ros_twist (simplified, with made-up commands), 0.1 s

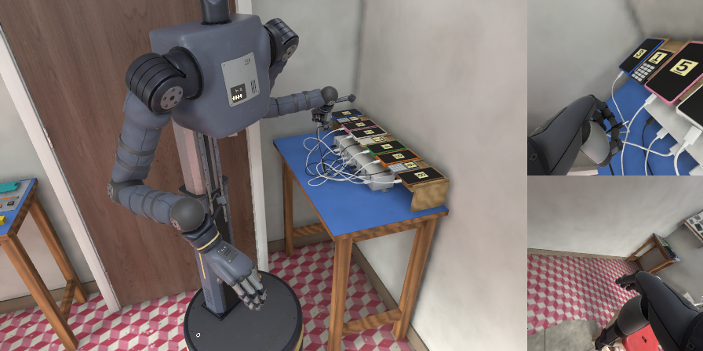R 340 -300 169, 0 0 -100, 99 17 0, 96, tips 15 -12 123, 21 106 124, 4 106 125, -13 107 122, -28 104 102. L 30 602 135, -2 1 -100, 70 -72 -2, 0, tips 17 -37 106, 19 -54 108, 7 -45 63, -10 -43 56, -22 -42 51. Base. Camera 752 -672 830, -55 64 -54, 78 62 -5

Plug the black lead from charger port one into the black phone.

right_twist: {linear: {x: 0.000, y: 0.000, z: 0.000}, angular: {x: 0.00, y: 0.00, z: 0.00}}
right_gripper: {position: 0.096}
right_thumb: {thumb_x: 0.000, thumb_y: 0.000, thumb_z: 0.000}
right_index: {index_x: 0.000, index_y: 0.000, index_z: 0.000}
right_middle: {middle_x: 0.000, middle_y: 0.000, middle_z: 0.000}
right_ring: {ring_x: 0.000, ring_y: 0.000, ring_z: 0.000}
right_little: {little_x: 0.000, little_y: 0.000, little_z: 0.000}
left_twist: {linear: {x: -0.112, y: 0.127, z: -0.049}, angular: {x: 0.02, y: 0.02, z: 0.30}}
left_gripper: {position: 0.000}
left_thumb: {thumb_x: 0.000, thumb_y: 0.000, thumb_z: 0.000}
left_index: {index_x: 0.000, index_y: 0.000, index_z: 0.000}
left_middle: {middle_x: 0.000, middle_y: 0.000, middle_z: 0.000}
left_ring: {ring_x: 0.000, ring_y: 0.000, ring_z: 0.000}
left_little: {little_x: 0.000, little_y: 0.000, little_z: 0.000}
cmd_vel: {linear: {x: 0.000, y: 0.000}, angular: {z: 0.00}}
